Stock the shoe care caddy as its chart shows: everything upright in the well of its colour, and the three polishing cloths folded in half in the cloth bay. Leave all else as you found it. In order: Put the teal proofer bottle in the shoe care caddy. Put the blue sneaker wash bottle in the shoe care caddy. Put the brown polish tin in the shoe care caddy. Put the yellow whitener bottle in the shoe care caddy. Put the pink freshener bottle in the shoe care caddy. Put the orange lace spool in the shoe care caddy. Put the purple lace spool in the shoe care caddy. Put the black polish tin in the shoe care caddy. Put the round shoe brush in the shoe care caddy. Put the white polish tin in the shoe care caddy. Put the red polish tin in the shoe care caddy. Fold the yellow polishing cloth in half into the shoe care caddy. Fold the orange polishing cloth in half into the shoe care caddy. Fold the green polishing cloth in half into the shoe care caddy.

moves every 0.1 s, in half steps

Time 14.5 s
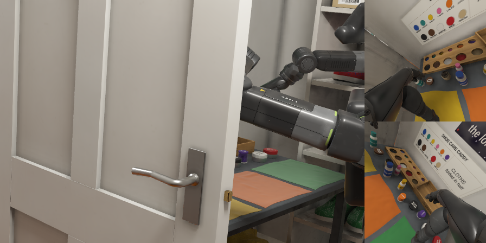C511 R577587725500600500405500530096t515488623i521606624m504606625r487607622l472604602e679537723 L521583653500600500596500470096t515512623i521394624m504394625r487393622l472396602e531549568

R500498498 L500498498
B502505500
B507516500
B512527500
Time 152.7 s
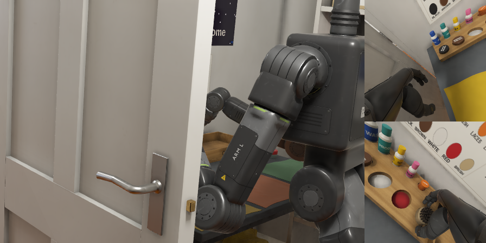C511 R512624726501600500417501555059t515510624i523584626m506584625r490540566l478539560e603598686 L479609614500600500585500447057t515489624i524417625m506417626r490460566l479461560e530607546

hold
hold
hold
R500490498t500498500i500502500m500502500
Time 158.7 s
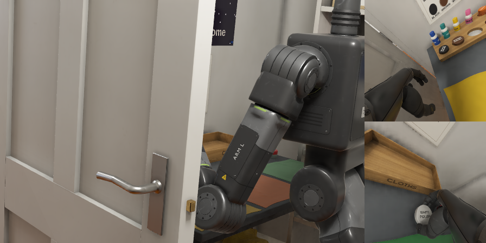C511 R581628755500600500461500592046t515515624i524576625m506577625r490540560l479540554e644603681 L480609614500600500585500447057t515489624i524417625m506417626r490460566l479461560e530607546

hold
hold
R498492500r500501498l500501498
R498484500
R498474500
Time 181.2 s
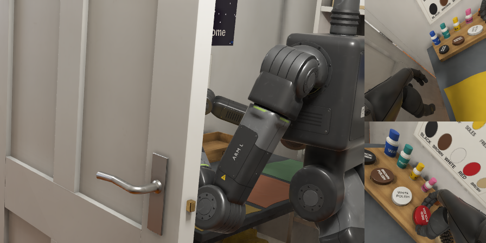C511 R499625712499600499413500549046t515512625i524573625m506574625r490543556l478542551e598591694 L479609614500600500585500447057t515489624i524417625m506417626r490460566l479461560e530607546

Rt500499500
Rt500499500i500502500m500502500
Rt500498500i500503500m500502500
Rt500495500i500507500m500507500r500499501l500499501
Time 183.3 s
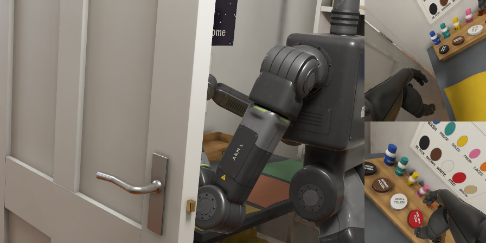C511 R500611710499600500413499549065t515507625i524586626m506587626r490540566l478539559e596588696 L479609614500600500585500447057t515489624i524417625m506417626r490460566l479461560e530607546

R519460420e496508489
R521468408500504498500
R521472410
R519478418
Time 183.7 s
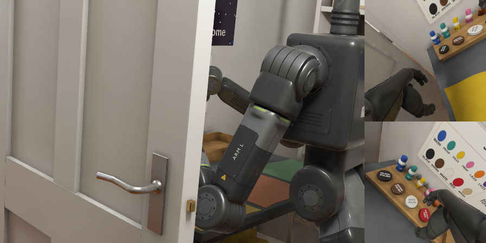C511 R503605694499600500414499551065t515507625i524586626m506587626r490540566l478539559e595590693 L479609614500600500585500447057t515489624i524417625m506417626r490460566l479461560e530607546

R516480430500502500500
R514484442
R510486455
R509490469
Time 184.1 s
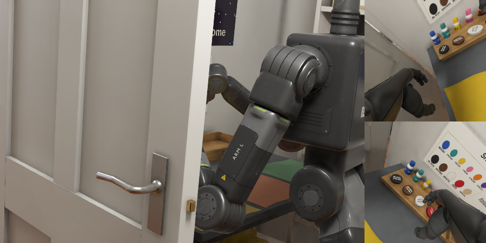C511 R506602683499600500415499552065t515507625i524586626m506587626r490540566l478539559e593592689 L479609614500600500585500447057t515489624i524417625m506417626r490460566l479461560e530607546

R506494481500502498500
R504496493
hold
hold
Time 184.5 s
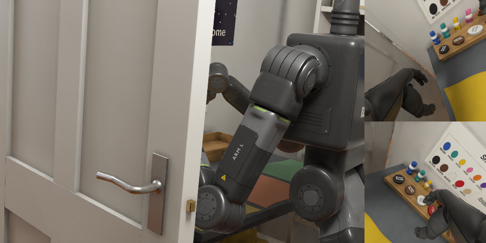C511 R507601680500600501415500553065t515507625i524586626m506587626r490540566l478539559e592592688 L479609614500600500585500447057t515489624i524417625m506417626r490460566l479461560e530607546

hold
B496499500
B485495500
B470489500
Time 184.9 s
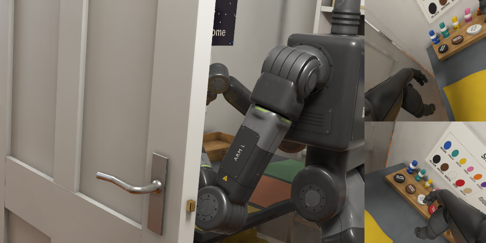C511 R509602679501600500415501553065t515507625i524586626m506587626r490540566l478539559e594592687 L481610613501600500585499447057t515489624i524417625m506417626r490460566l479461560e532607545

R511494496 B457484500
B450483500
B453484500
B462487500
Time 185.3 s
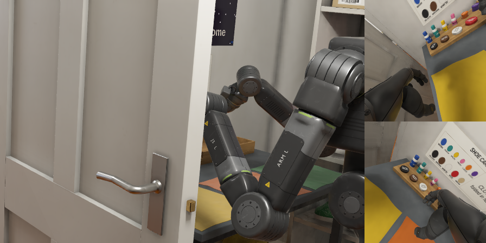C511 R531600673500600501415499553065t515507625i524586626m506587626r490540566l478539559e613592682 L504608607499600500585501447057t515489624i524417625m506417626r490460566l479461560e551607539

B478492500
hold
hold
hold
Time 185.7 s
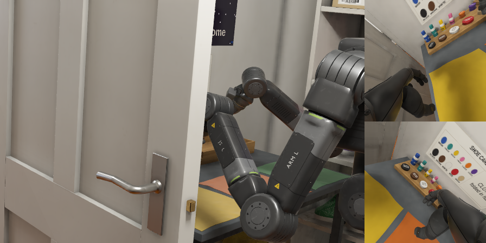C511 R532601673500600500415500553065t515507625i524586626m506587626r490540566l478539559e619592680 L505610607500600500585500447057t515489624i524417625m506417626r490460566l479461560e556607538

hold
hold
hold
hold
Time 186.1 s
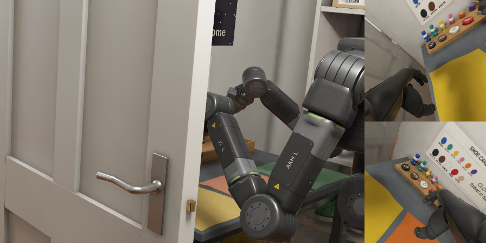C511 R533601672500600501415500553065t515507625i524586626m506587626r490540566l478539559e619592680 L506609606500600500585500447057t515489624i524417625m506417626r490460566l479461560e557607538

hold
hold
R500504500e499510494 L500504500
R502518500e496532481 L502516500e501520502
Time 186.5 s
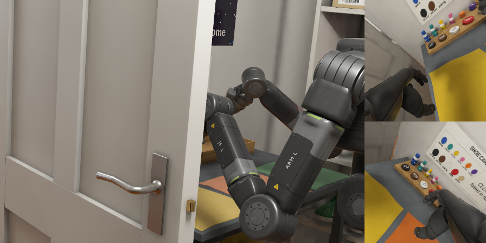C511 R533602672500600500415500553065t515507625i524586626m506587626r490540566l478539559e619593680 L506610606500600500585500447057t515489624i524417625m506417626r490460566l479461560e557608538

R502536499e495558468 L502536499e503538503
R502550499e494570464 L502548500e505550503
R502550500e494572466 L502552500e505552503
R502544500e491566469 L502544500e501552506
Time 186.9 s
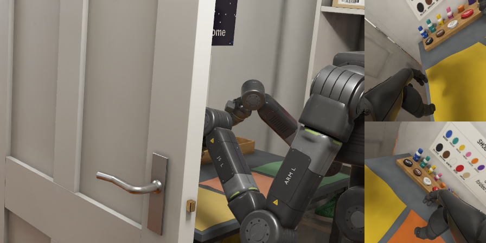C511 R533611672500600500415500553065t515507625i524586626m506587626r490540566l478539559e618605674 L506620606500600500585500447057t515489624i524417625m506417626r490460566l479461560e558616538

R500526500e486552472 L502528500e496540507
Re489530477 L500508500e496520507
hold
hold
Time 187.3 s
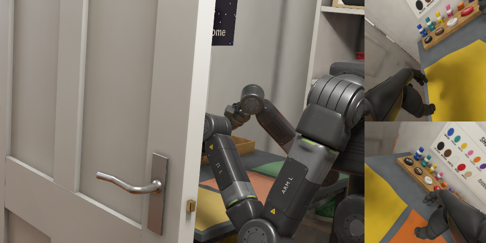C511 R533613672500600501415500553065t515507625i524586626m506587626r490540566l478539559e616612669 L506622606500600500585500447057t515489624i524417625m506417626r490460566l479461560e557621539

hold
R502500500
Rt500501500i499499500m500498500 Lt500498500i500502500m500502500
R503500497t500507500i499493500m500493500 L502498500500502500500t500493500i500507500m500508500
R504500491t500511500i500488500m500488500e503500507 Lt500499500i500501500m500501500
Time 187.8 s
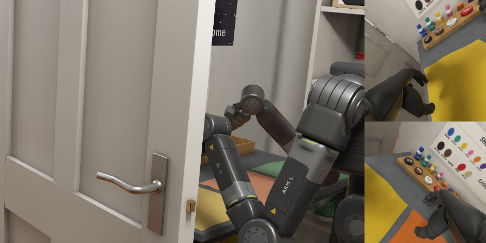C511 R533614672500600501415500553058t515510625i523583626m506583626r490540566l478539559e616612669 L506622606500600500585500447050t515486625i524421625m506422626r490460566l479461560e557621539

R506504481t500511500i500488500m500488500e506500510 L500500500500506500500t500493499i500503500m500503499r500500499l500500499
R507504477t500510500i500495500m500494500e506498510 L500500500500508500500t500498500i500503500m500503500
R509508469500502502500t500503500i500496500m500496500e508498510 L500502498500510500500t500496500i500505500m500505500
R511510463t500503500e507498512 L502502499501510502500t500497500i500505500m500505500
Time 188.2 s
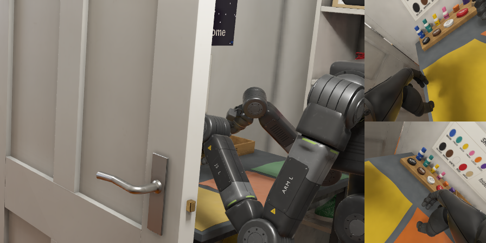C511 R534615667499600501415499553039t515520625i524574626m506573626r490540566l478539559e617611671 L506622606500600500582500442043t515482624i524424625m506425625r490460566l479461559e557621538

R513512454t500501499i500497499m500497499e505496514 L502504499501514502500t500496500i500504500m500504500r500500501l500500501
R514512448500502500500i500499500m500499500e502494511 L502502500502516500500t500496499m500503499r499500500l501500500
R516514440t500501500e499492512 L500504498500518500500t499500500m500501500r500500501
R517516436500502502500e497496505 L500504500500520500500t500499500i500502500m500501500
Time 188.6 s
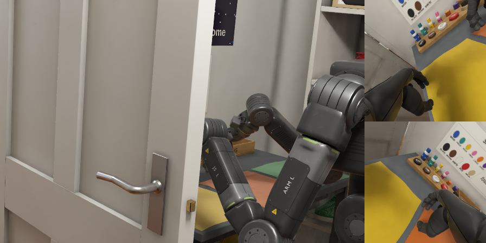C511 R537618656499600501416499554036t515521624i524572626m506572626r490540566l478539559e618611673 L506623606499600501575501434036t515479624i524428625m506428625r490460566l479461559e557620535

R516516438e496504491 L500506498500520502500t500493499i500504499m500504499r500499498l500500499
R516518442500502500500 L500504500501518502500t500500501i500501500m500501500r500499500l500500501
R511522451 L500506498502516500500t500500501i500499500m500499500
R509528463 L500510500502512500500t500503501r500500501l500500501
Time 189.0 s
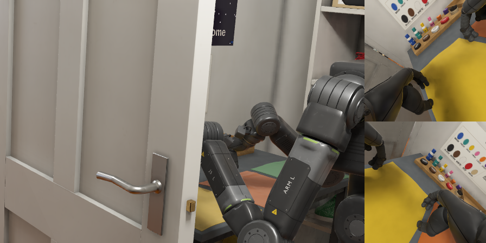C511 R539622645499600501417498555035t516521624i524572626m506572626r490540566l478539559e618612670 L505624605499600502566502425034t515478625i524429625m506429625r490459566l479461560e556619531

R507530479500500502500 L502516499500508500500
R505528487500500502500 L502518500
R503524495 L502516500
R502518499 L501510502
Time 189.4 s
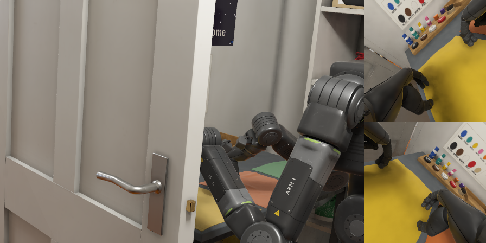C511 R540627642498600501417498555035t516521624i524572626m506572626r490540566l478539559e620614668 L505628605499600502564502424035t515478625i524428625m506428625r490459566l479461560e557619529

R501510502 L501506502
hold
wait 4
R500500502 L503498503
L503496503
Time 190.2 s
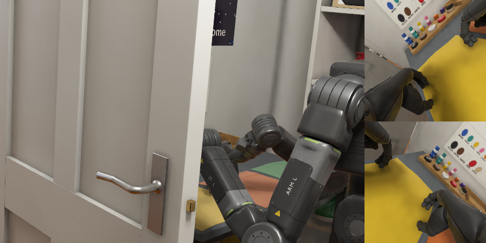C511 R540628643498600501417498555035t516521624i524572626m506572626r490540566l478539559e621615668 L506628605499600502565502424035t515478625i524428625m506428625r490459566l479461560e558620529

hold
hold
hold
R501502502 L500502500
R501504502 L500504500
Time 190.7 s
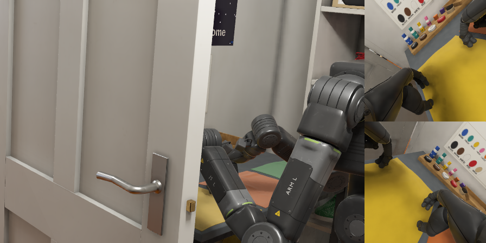C511 R540629643498600501417498555035t516521624i524572626m506572626r490540566l478539559e621615668 L506629605499600502564502424035t515478625i524428625m506428625r490459566l479461560e558620529

R501508502 L500508502
R500508502 L500508502
R500508502 L500508502
L500506502
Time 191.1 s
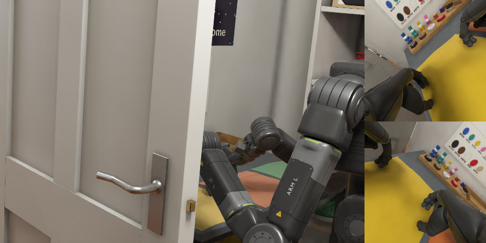C511 R539630643498600501417498555035t516521624i524572626m506572626r490540566l478539559e622615668 L505630605499600502564502424035t515478625i524428625m506428625r490459566l479461560e558620529

R501502502 L500504502
hold
Rt499500500
hold
hold
R500502502
L501504502t500500499
R501504502
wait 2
Rt498500500 L500502502
Lt501496500i500503500m500502500r500500499l500500499
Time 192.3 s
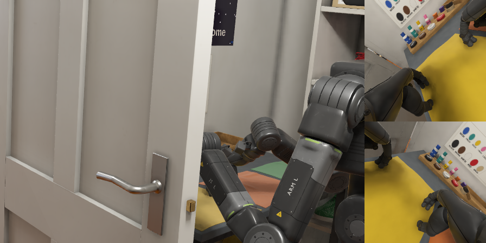C511 R540631643498600501417498555035t515522624i524572626m506572626r490540566l478539559e622615668 L505631606499600502564502424036t515479624i524428625m506428625r490459566l479461560e558620529

Rt499505500i500494500m500494500 Lt501491499i499505499m500504499r500500497l501500497
Lt501490499m500504499
Ri500494500m500494500 L500502502i500504499m500504499r500500497
Rt500506500i500494500m500494500 Lt500493499r500500497l501500497
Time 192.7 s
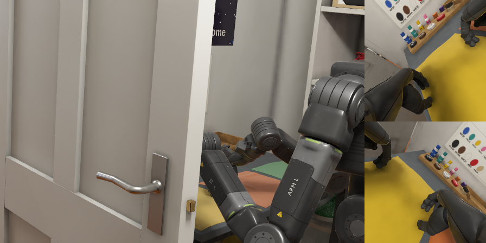C511 R540631643498600501417498555027t515523625i524566626m506566626r490540566l478539559e622615668 L506631605499600502564502424024t515472623i523434624m506433624r490460563l479461557e559620529

R499504504i500494500m500494500 Li500502500m500503500r500500497
Rt500501500i500494500m500494500 Lt500503501i500498501m500499501r500500504l500500503
Ri500494499m500494499 Lt500500501i500501501m500502501
Ri500494499m500494499 Li500502501m500503501
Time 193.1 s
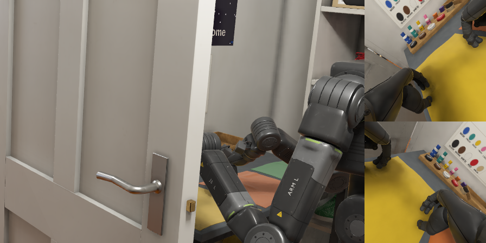C511 R540631643498600501417498555020t516523625i524558625m506558625r490540566l478539559e622615668 L505631606499600502564502424022t515471624i523434625m506434625r490460566l479461559e559620529

Ri500494500m500494500 Lt500499501i500504500
Rm500495500 Lt500497500i500505500m500504500
Ri500496500m500495500 Lt500497500i500505500m500505500
Ri500494500m500495500 Lt500496500i500504500m500505500
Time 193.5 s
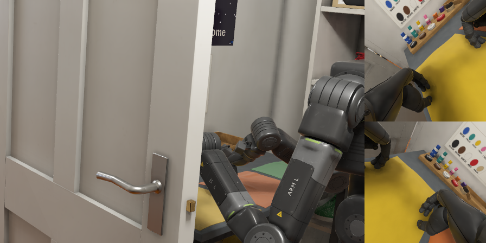C511 R540631643498600501417498555014t516523625i524553625m506552625r490540566l478539559e622615668 L506631605499600502564502424016t515470624i523439625m506439625r490460566l479461559e559620529

Rm500495500 Li500505500m500505500
Ri500495499m500495500 Lt500495500i500505500m500505500
Rt500509499i499499499m500499499 Lt500494500i500505500m500505500
Rt500514498i499497499m500498498r500500498l501500499 Lt500494500i500505500m500505500
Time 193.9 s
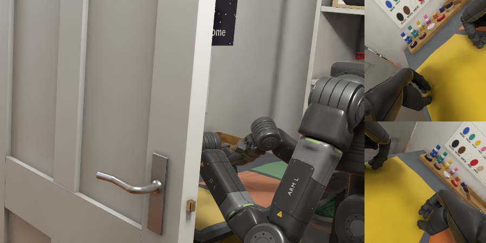C511 R540631643498600501417498555008t516524625i523548625m506547625r490540566l478539559e622615668 L506631605499600502565502424009t515469625i523445626m506445625r490460566l479461559e558620529

Rt499510499i500499500m500499500r500500501l501500500 Lt500497500i500505500m500505500
Rt500507499i500499500m500498500r500500499 Lt500498499i500506500m500505500
Rt500502500m500500501r500500501 Li500506499m500506500
Rt500505499m500499500 Lt500494498i500502499m500501499
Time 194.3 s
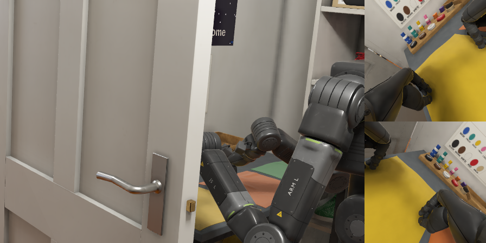C511 R540631643498600501417498555000t515531625i523545624m506546625r490540566l479539559e622615668 L506631605499600502565502424003t515469625i524452625m507451626r490460566l479461559e558620529

Rt500510498i500499500m499498499r500500498l500500499 Lt500489498i499502499m500502498r500500499l500500499
Rt500512497i500499499m499496498r500500497l500500497 Lt501485497i499502499m499503498r500500497l500500497
Ll501500497
Rr500500497 Lr500500497
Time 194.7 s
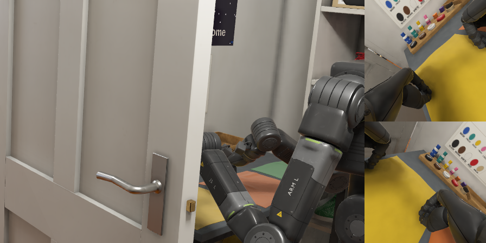C511 R540631643498600501417498555000t515536624i523545624m506544624r490540563l479540557e622615668 L506631606499600502564502424000t515464625i522455624m506451625r490460564l479461557e559620529

Rr500500497l501501498 Lt501489497m500504498r500500497l501499497
Rl501501498 Li500501500
Rr500500497l500501498 Lr500500497
Rt501509497i499497499r500500497l500500498 Lt501487496i500502499m499505498r500500497l500500498
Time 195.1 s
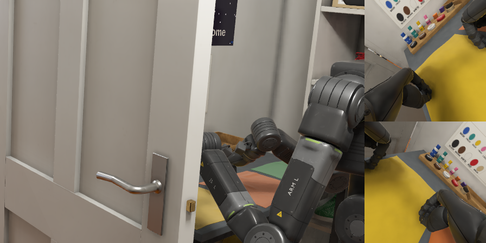C511 R540631643498600501417498555000t515536624i523546624m506544624r490540560l479541554e622615668 L506631606498600502564502424000t516463625i523454624m506451625r491460560l479460554e559620529

R500498502t501514495i498495498m500495497l500500498 L500500502t501482494i498505498m499508496l500500498
R498494501t501515495i498494498r500501498l500501498 L498496501t501481493i498506498r499499497
R498488501l500501498 L498490501l500499499
R500482502m498495497r500501499 L500484500l500499499
